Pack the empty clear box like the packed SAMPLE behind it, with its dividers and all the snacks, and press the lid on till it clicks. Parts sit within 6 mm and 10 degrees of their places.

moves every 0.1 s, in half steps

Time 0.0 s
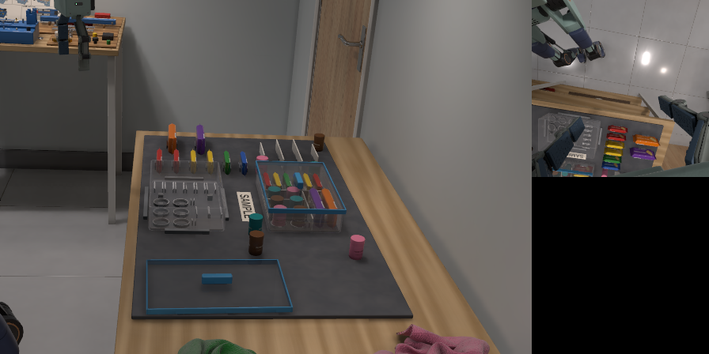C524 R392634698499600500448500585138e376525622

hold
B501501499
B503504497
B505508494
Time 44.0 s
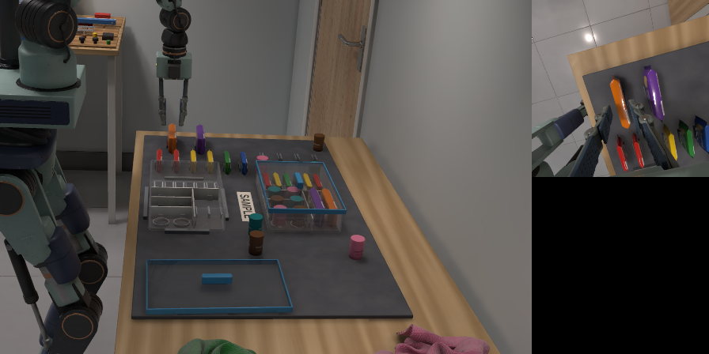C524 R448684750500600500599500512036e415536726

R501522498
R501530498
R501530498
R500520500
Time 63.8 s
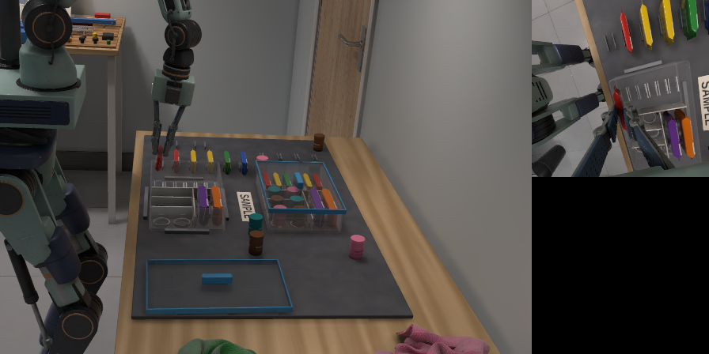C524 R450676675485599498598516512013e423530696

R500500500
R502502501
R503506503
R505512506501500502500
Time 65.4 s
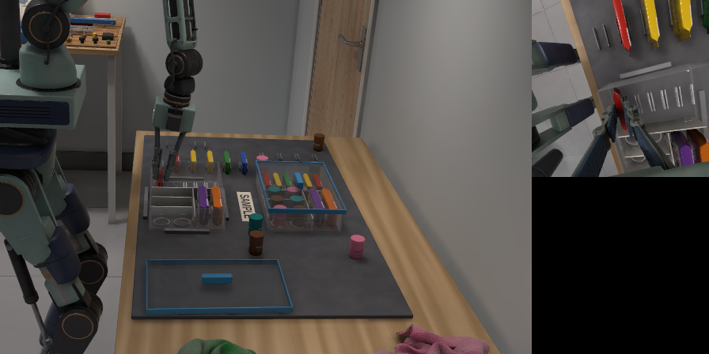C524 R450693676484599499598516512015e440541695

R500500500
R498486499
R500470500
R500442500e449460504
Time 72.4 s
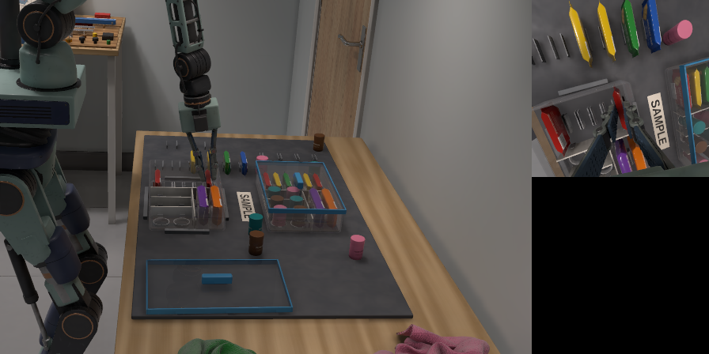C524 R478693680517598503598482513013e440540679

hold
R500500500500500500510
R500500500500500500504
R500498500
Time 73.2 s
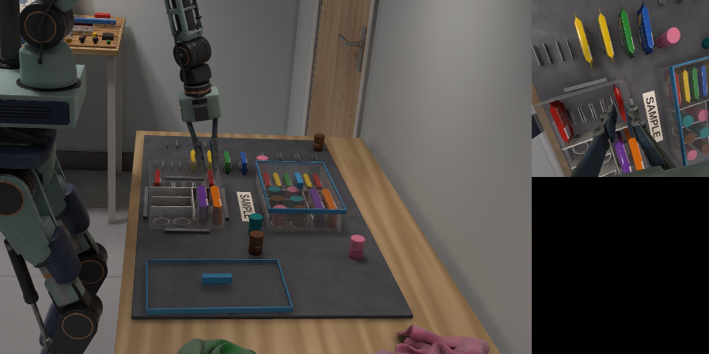C524 R479684680518598503597482513018e434535683

R499444539498502506500
R497478574499502512500
R500496594498502514500
R499502591496504513500
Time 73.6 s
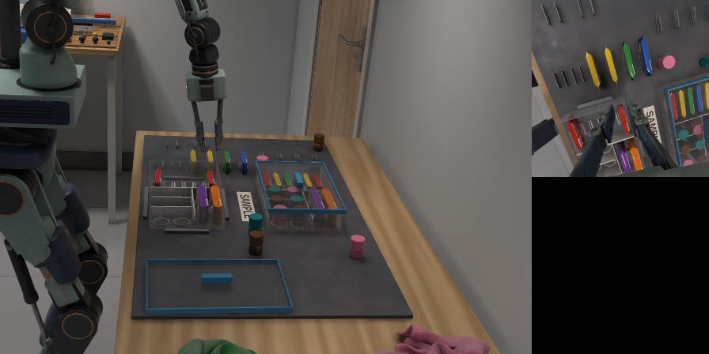C524 R478678696510600502599490512026e427533701

R497506591497502512500
R499510591499502512500
R499522575499502510500
R498532556500502508500
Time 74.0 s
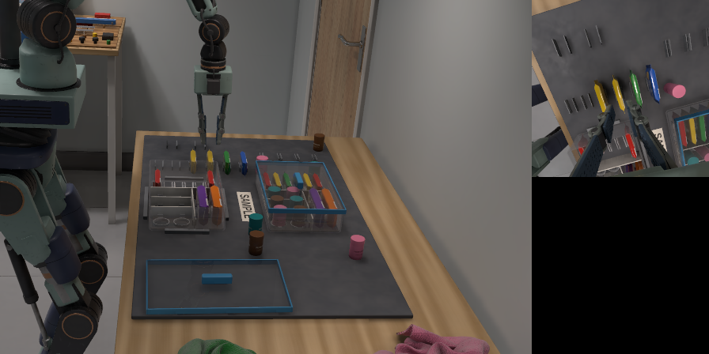C524 R477682713501600500599499510026e427538717

R497524530
R499508510
hold
hold
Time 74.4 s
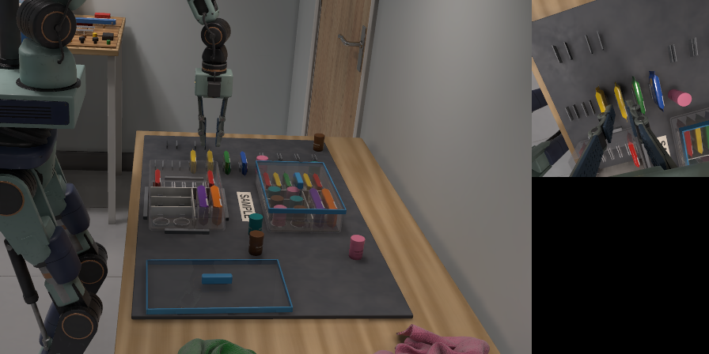C524 R477684716500600500600500510026e429540719

R502524499500496500500
R503546497
R501548496500498500500
R501536498
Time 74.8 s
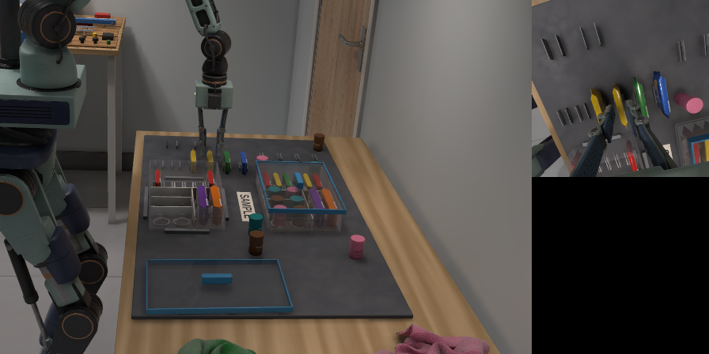C524 R478692715500600500599500512026e434545720

R500520500
hold
hold
R498500499500500500485
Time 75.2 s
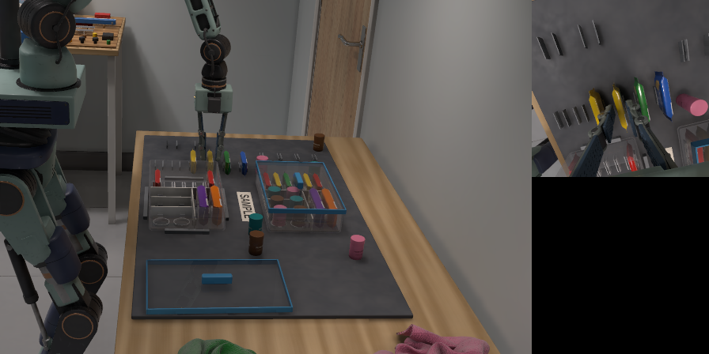C524 R478694715500600500599500512025e436546720

R500500500
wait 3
R500500500500500500497
R500500500500500500497
R500500500500500500497
R500500500500500500497
R500500500500500500497
R500500500500500500497
R500500500500500500497
R500500500500500500497
R500500500500500500497
R500498500500500500497
R500486500500500500497
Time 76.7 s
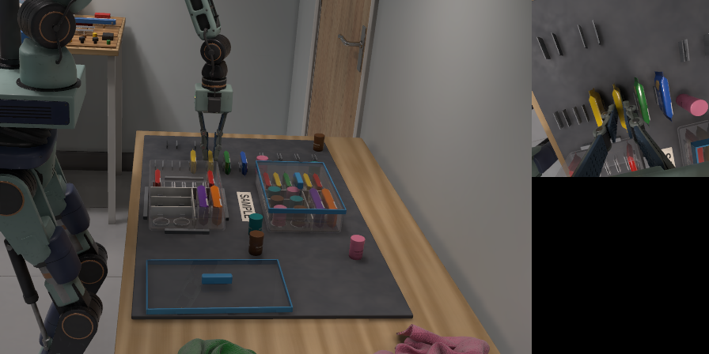C524 R478694715500600500599500512013e436546720

R500468500
R500436500
R499414496500500500497
R494422469501500498497
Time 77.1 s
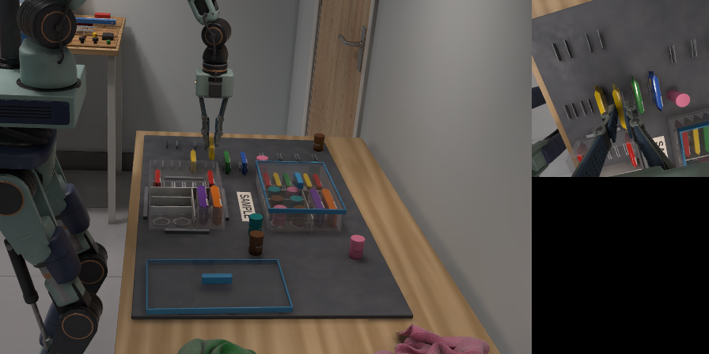C524 R478681715500600500599500512013e428539718

R491444437501500496500
R490470414500500494500
R487488407500500492500
R486498404500498492500
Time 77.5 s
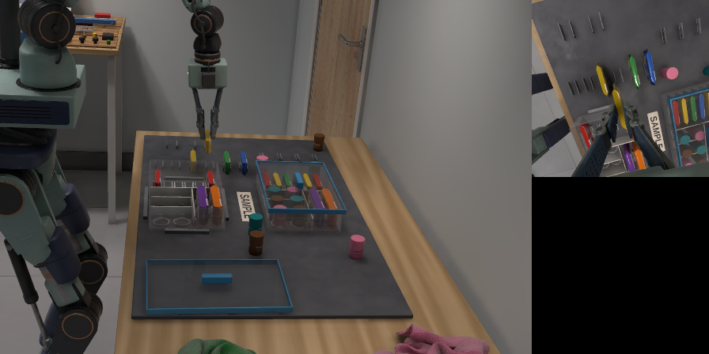C524 R475673698506600501599494512013e422531706

R488504405500498494500
R490512414500500494500
R491516431500500494500
R493512460
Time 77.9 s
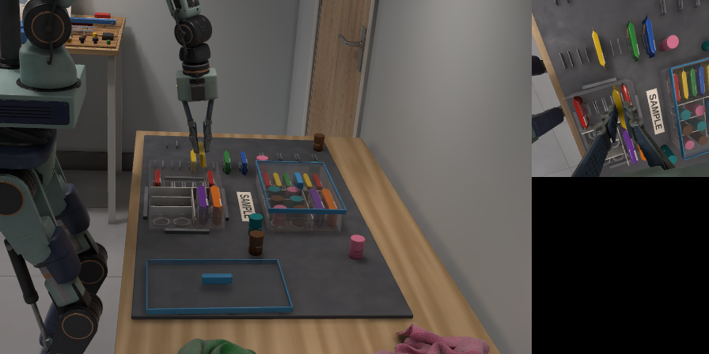C524 R473675680511599502599489513013e424529693

hold
hold
hold
hold
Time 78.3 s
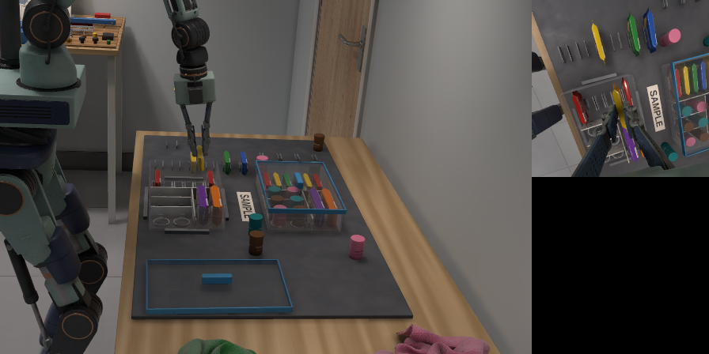C524 R473676678511599501598488513013e424530693

hold
R500522500502500501500
R500546500
R502558499502500501500
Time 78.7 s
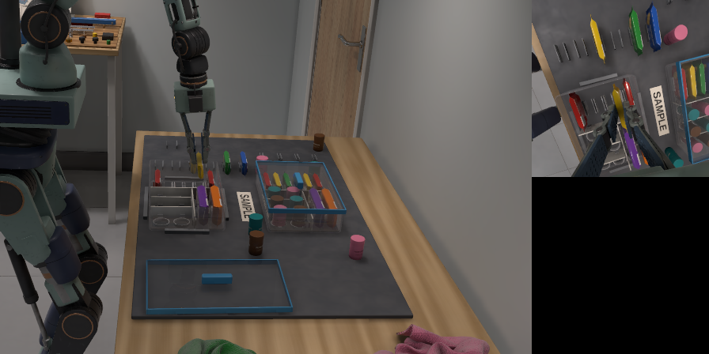C524 R473681678511599502599489513013e429532690

R502556501
R500542500
R499530502
R500520500500500500497
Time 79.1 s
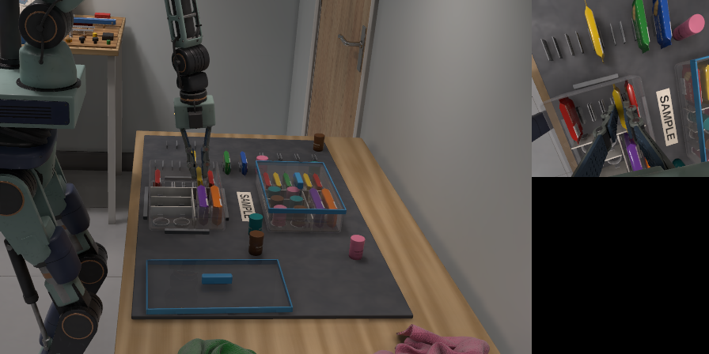C524 R473691678511599503599489513013e438538685

R500514500
R502508501
hold
hold
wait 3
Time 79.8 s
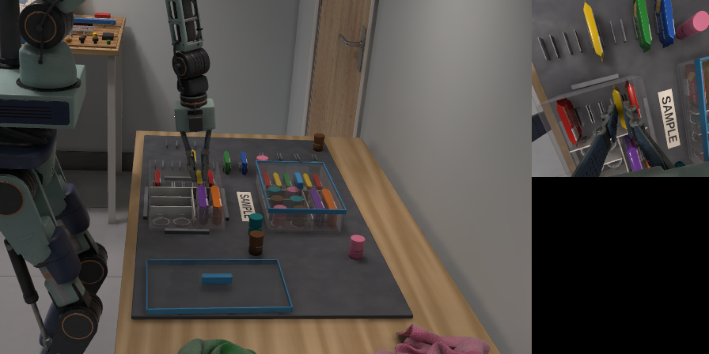C524 R473693678511599503599489513013e439540684

R500500500501500498497
R500500500501500498504
hold
R502498501
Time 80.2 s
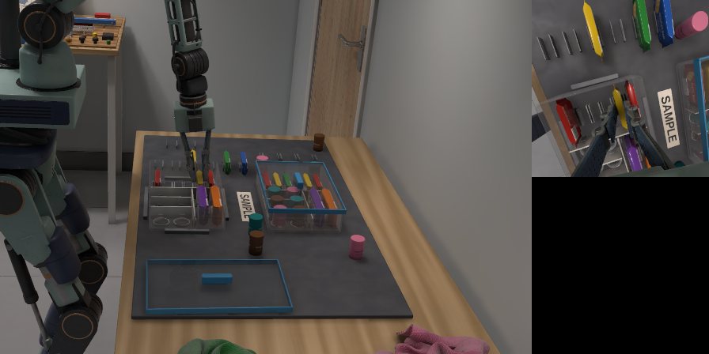C524 R473693678512599503598488513018e439540683

R500486500
R500470500
R498444499
R502426507499500502508
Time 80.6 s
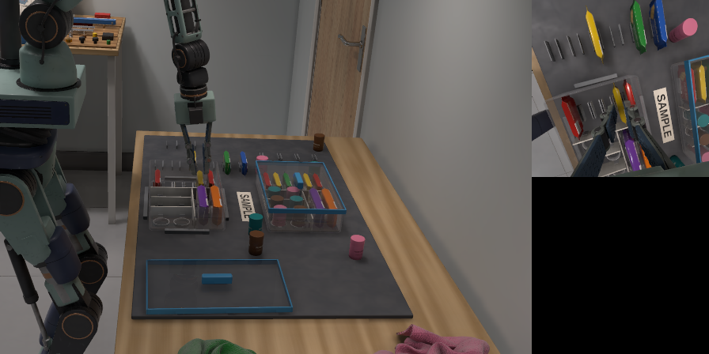C524 R473686678512599503598488513018e433535687

R521446535499500504500
R544478565498500506500
R554498578498502508500
R554500580498502506500
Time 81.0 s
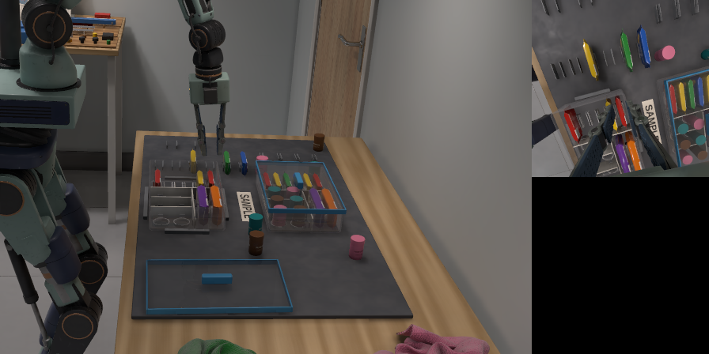C524 R481678690508600502599492513026e430535702

R552500580498502506500
R552502580498502506500
R554506580499502504500
R551512575499500504500
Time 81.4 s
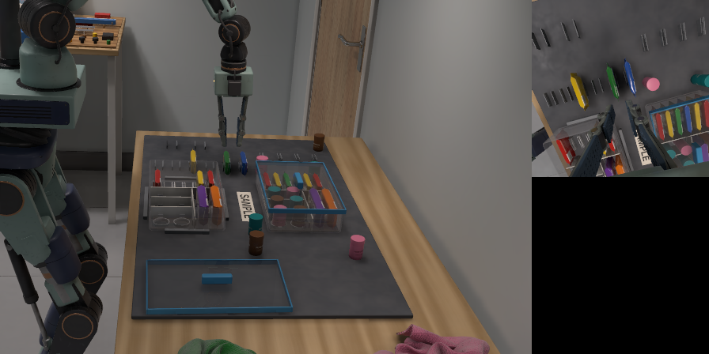C524 R491679705503600501599497511026e434542716

R542524564499500504500
R532532549
R517522528502502501500
R506506508
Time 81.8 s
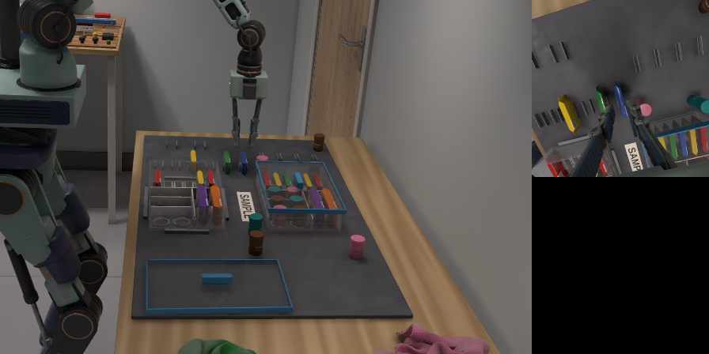C524 R499684718500600499599500511026e439551723

hold
hold
R501524498500498500500
R501546498
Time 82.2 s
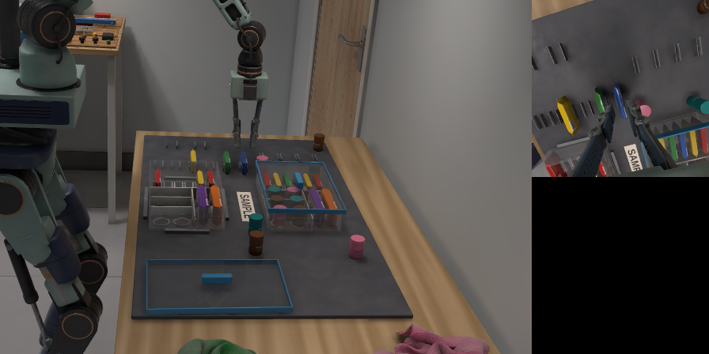C524 R500686719500600500599500511026e440552723

R500548500
R500536500
R500520500
hold
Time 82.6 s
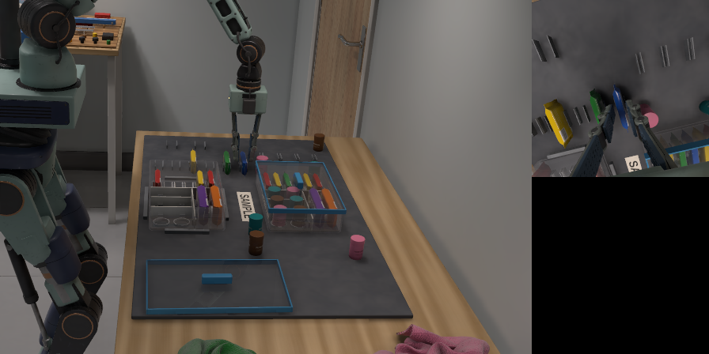C524 R500694718500600500599500511026e444557723

hold
R500498500500500500485
hold
hold
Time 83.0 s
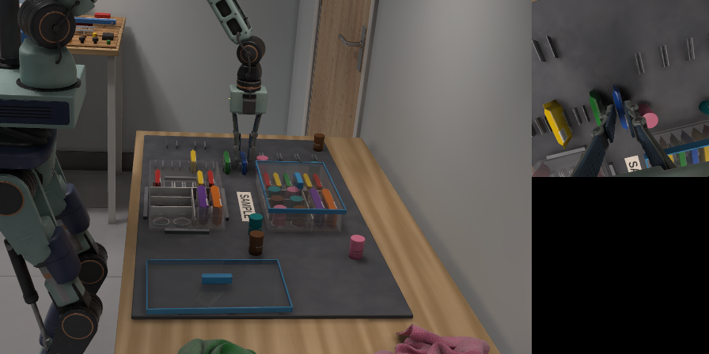C524 R500694718500600500599500511020e444557723

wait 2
R500500500500500500497
R500500500500500500497
R500500500500500500497
R500500500500500500497
R500500500500500500497
R500500500500500500497
R500500500500500500497
R500500500500500500497
R500500500500500500497
R500498500500500500497
R500486500500500500497
R500468500
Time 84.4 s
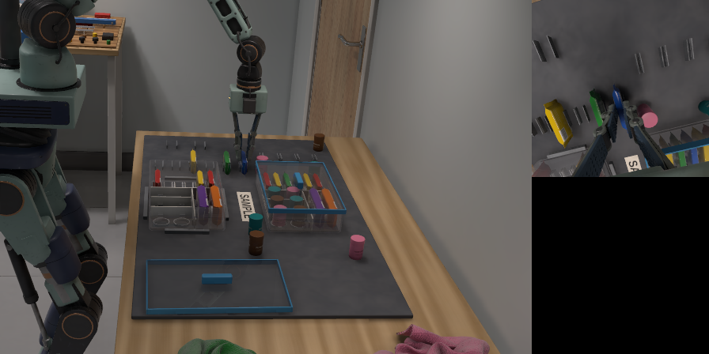C524 R500693718500600500599500511013e443556723

R500436500
R495414494
R477420472501500498497
R455446445501498496500
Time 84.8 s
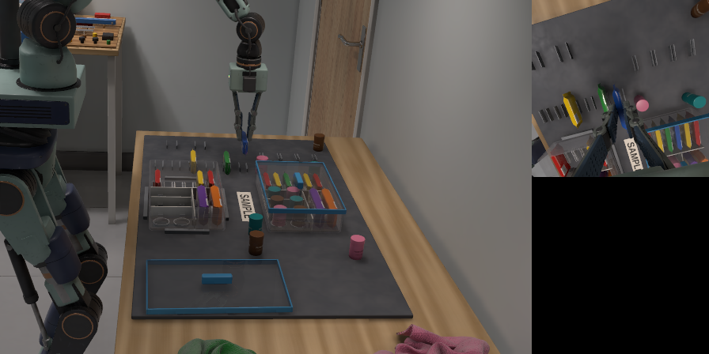C524 R498677716501600500599499511013e435545720

R440468426501498496500
R433484420499498496500
R433496420499500496500
R434500419499500496500
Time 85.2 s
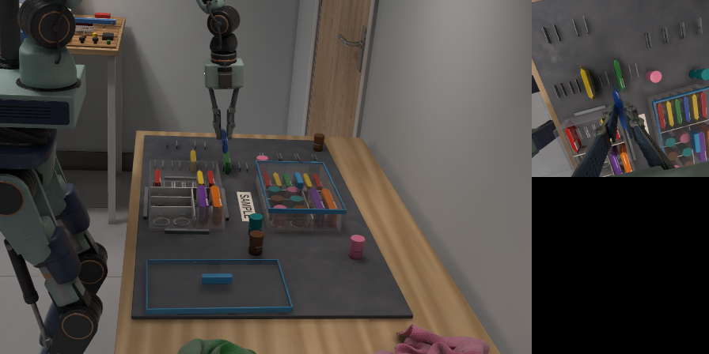C524 R484673699506600501599494512013e426534709

R433502416499498496500
R433504420499498496500
R439512428501500496500
R450516442501500496500
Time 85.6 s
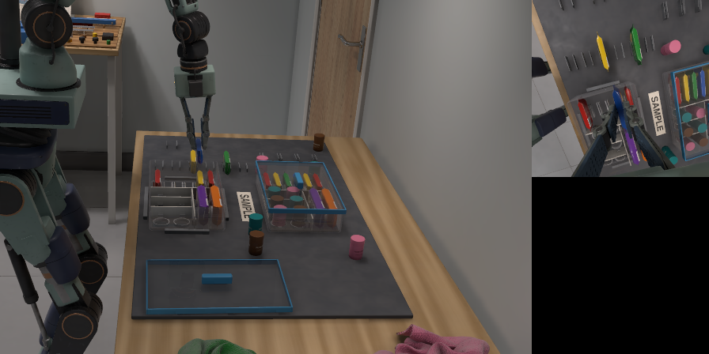C524 R470674682511599502599489513013e421528695

R471512464
hold
hold
hold
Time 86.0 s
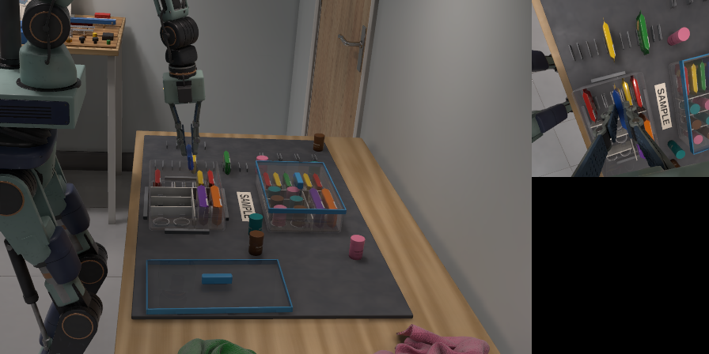C524 R466675677511599502598489513013e421528691

R500524500
R499548502502500501500
R500560500
R500556500
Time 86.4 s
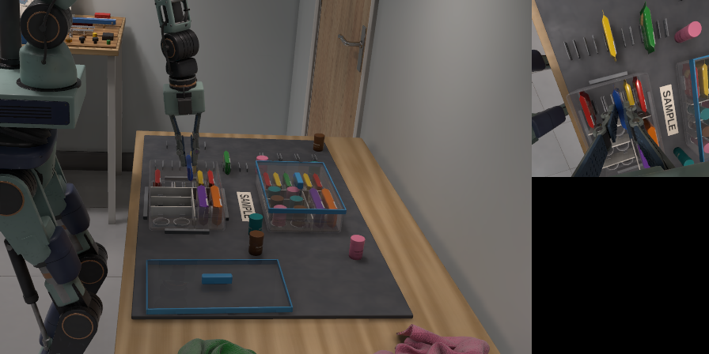C524 R466685677511599502599489513013e430533687

R500542500
R500530500
R502518501500500500497
R502514501
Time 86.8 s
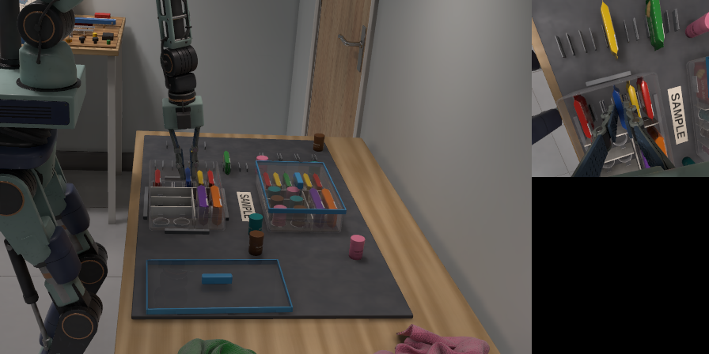C524 R466692678511599502599489513013e437537680

R502508501
hold
hold
hold
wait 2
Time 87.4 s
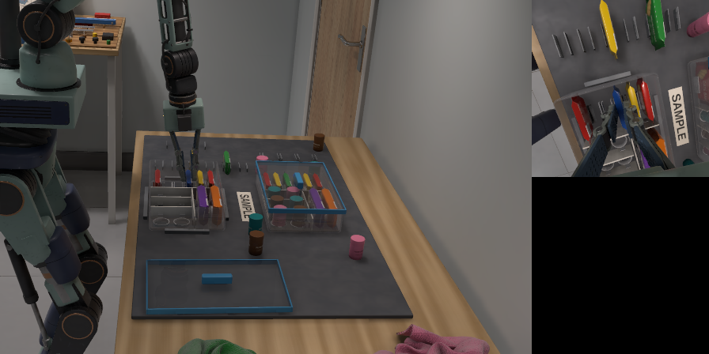C524 R467693678511599502599489513013e438538680

R500500500500500500510
R500500500500500500504
R500492500
R500480500
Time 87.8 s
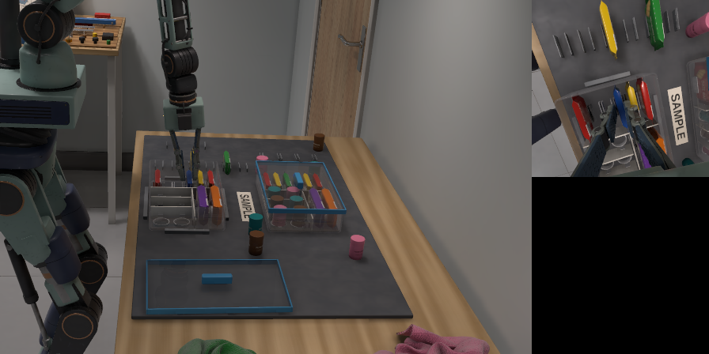C524 R467692678511599502599489513018e437538680

R500458500
R500432500
R510434517500500500508
R527462550499502504500
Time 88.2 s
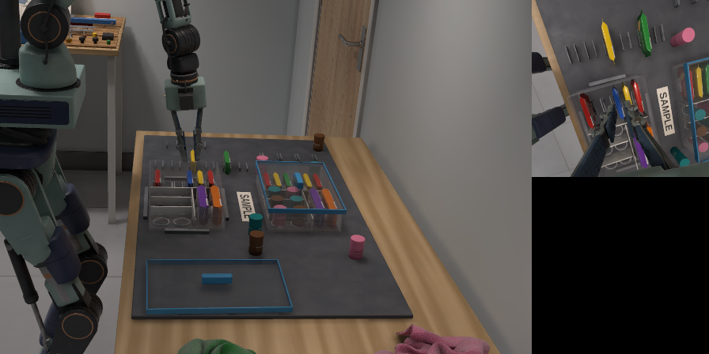C524 R468679680511599503599489513021e426530690

R542488572498502508500
R548500580498500508500
R546500580498500506500
R544500579498502506500
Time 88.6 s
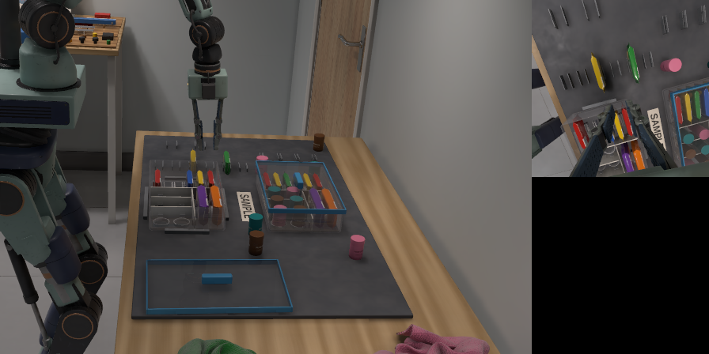C524 R478678698505600501599495512026e427534707

R544504579499502504500
R546510580499500504500
R540518570501500504500
R530528554501502504500
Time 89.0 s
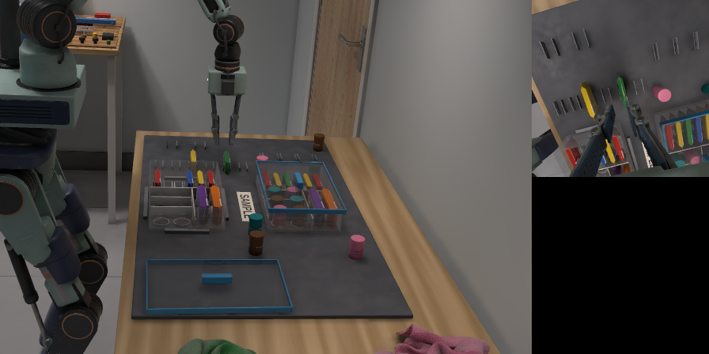C524 R487681714501600500599499512026e431542720

R521528537
R510514517500500500500
R501502502
hold
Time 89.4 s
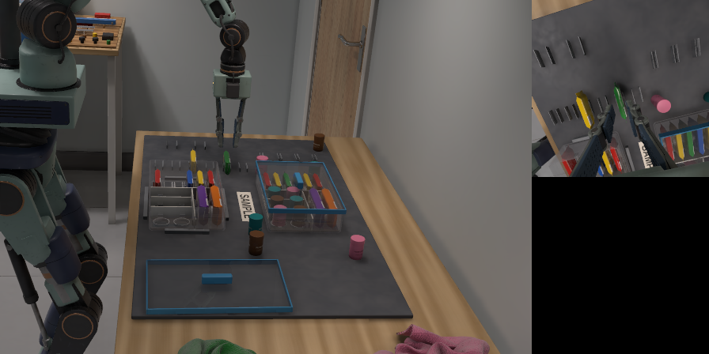C524 R489684717500600499599500511026e433546724

hold
R500500500
R500504500
R500522500
R501542498
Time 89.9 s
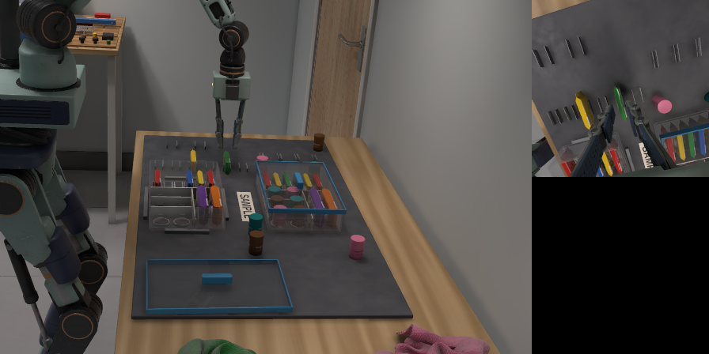C524 R489686717500600500599500511026e434547724

R501546498
R500538500
R500520500
hold
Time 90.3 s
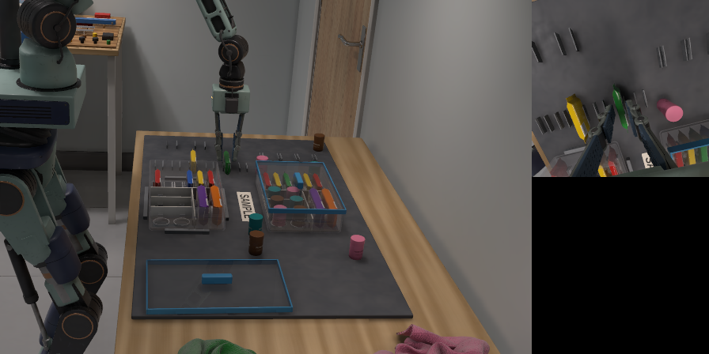C524 R489694717500600500599500511026e439552724

hold
R502500501500500500485
hold
R500500500
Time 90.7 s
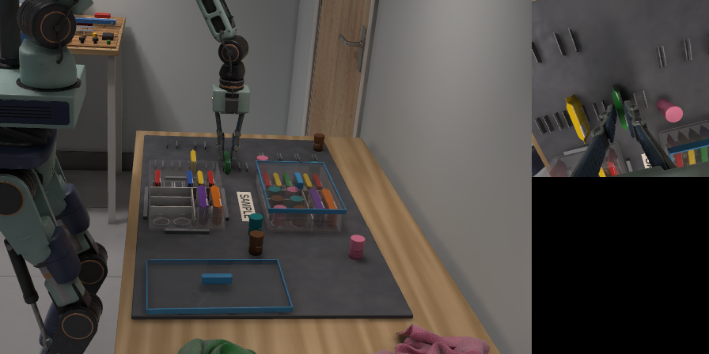C524 R489694717500600500599500511014e439552724

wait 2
R500500500500500500497
R500500500500500500497
R500500500500500500497
R500500500500500500497
R500498500500500500497
R500498500500500500497
R500500500500500500497
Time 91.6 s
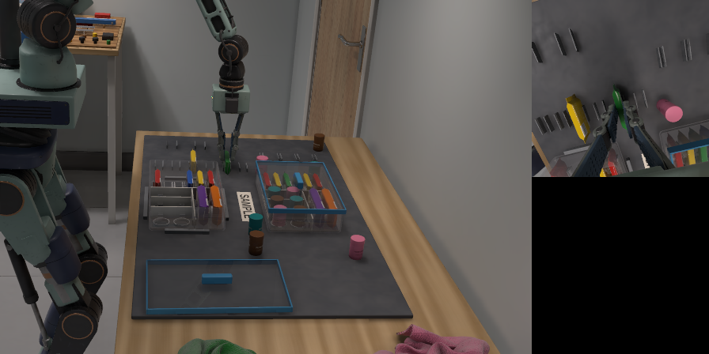C524 R489694717500600500599500511013e439552724

R500500500500500500497
R500500500500500500497
R500498500500500500497
R500486500500500500497
R500468500500500500497
R500438500500500500497
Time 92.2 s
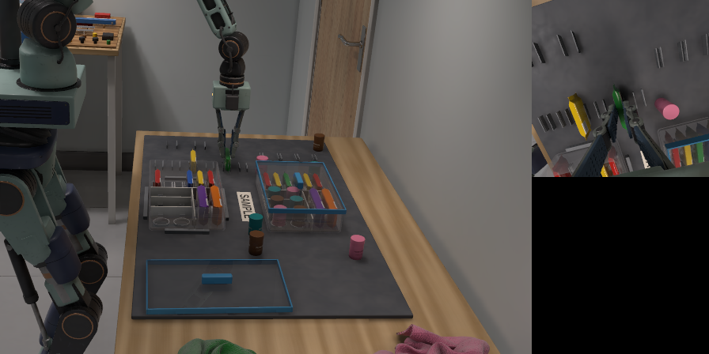C524 R489691717500600500599500511013e437550724

R497414495
R479420473501500498500
R461446447501500496500
R450470429501498496500
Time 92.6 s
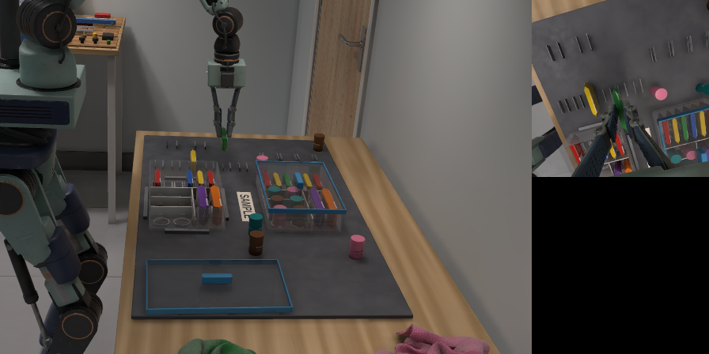C524 R486676713502600500599498511013e426538718

R444486421499498496500
R442496419499500496497
R442500419499500496497
R442502419499498496497
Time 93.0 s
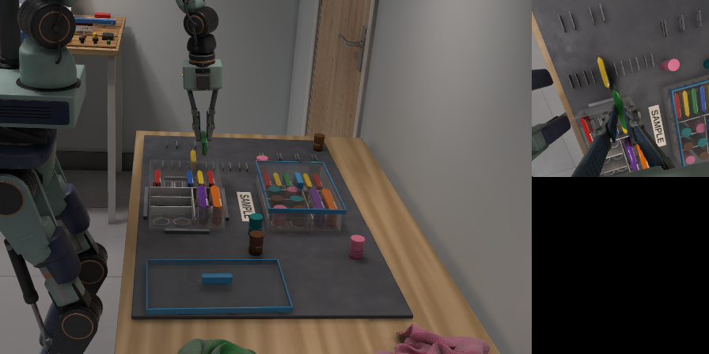C524 R472673694507600501599493512013e420530705

R442504421502498494497
R448512429
R456516442499500498497
R474512468
